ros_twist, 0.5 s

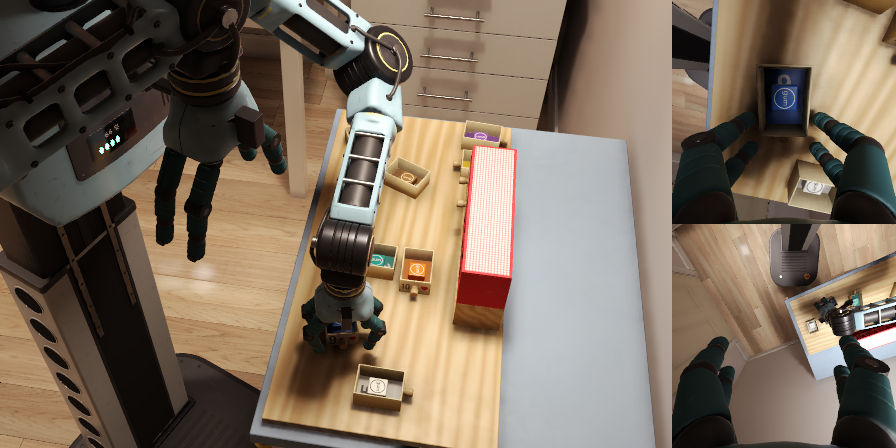R 336 -94 1312, 0 0 -100, 0 100 0, 112, tips 19 -66 131, 19 66 131, -19 66 131, -19 -66 131. L 351 100 846, -4 4 -100, 80 60 -1, 58, tips 19 37 131, 19 -37 131, -19 -37 131, -19 38 131. Base. Camera 718 -492 1873, -36 56 -74, 85 53 -1

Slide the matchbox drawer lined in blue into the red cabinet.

right_twist: {linear: {x: 0.000, y: 0.000, z: 0.000}, angular: {x: 0.00, y: 0.00, z: 0.00}}
right_gripper: {position: 0.112}
right_thumb: {thumb_x: 0.000, thumb_y: 0.000, thumb_z: 0.000}
right_index: {index_x: 0.000, index_y: 0.000, index_z: 0.000}
right_middle: {middle_x: 0.000, middle_y: 0.000, middle_z: 0.000}
right_ring: {ring_x: 0.000, ring_y: 0.000, ring_z: 0.000}
left_twist: {linear: {x: 0.000, y: 0.000, z: -0.002}, angular: {x: 0.00, y: 0.00, z: 0.00}}
left_gripper: {position: 0.032}
left_thumb: {thumb_x: 0.000, thumb_y: -0.004, thumb_z: 0.000}
left_index: {index_x: 0.000, index_y: 0.001, index_z: 0.000}
left_middle: {middle_x: 0.000, middle_y: 0.010, middle_z: 0.000}
left_ring: {ring_x: 0.000, ring_y: -0.010, ring_z: 0.000}
cmd_vel: {linear: {x: 0.000, y: 0.000}, angular: {z: 0.000}}
